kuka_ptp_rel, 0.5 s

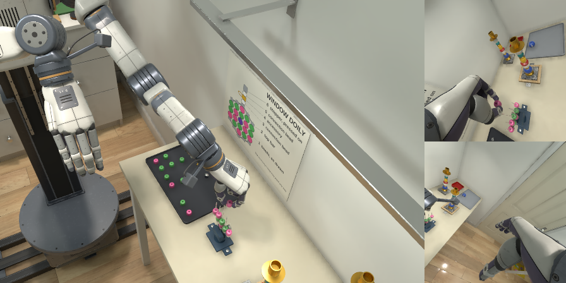R joints 102 2 -81 73 -116 90 -111, 619 90 494, 0 0 -100, 100 0 0, 96, tips 15 -12 123, 21 106 124, 4 106 125, -13 107 122, -28 104 102. L joints 49 18 -13 61 -4 -82 45, 723 386 233, -1 0 -100, -70 -71 1, 5, tips 15 -33 124, 16 -60 125, 7 -45 62, -10 -43 56, -22 -41 51. Torso joints 846. Camera 1181 33 1095, -57 35 -74, 47 88 6

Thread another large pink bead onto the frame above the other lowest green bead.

R: PTP_REL {A1 -0.07, A2 0.11, A3 -0.01, A4 -0.01, A5 0.00, A6 -0.09, A7 -0.08}
L: PTP_REL {A1 -1.65, A2 -0.73, A3 -0.15, A4 -3.03, A5 -0.92, A6 4.27, A7 1.46}
L: GRIP(0.0)
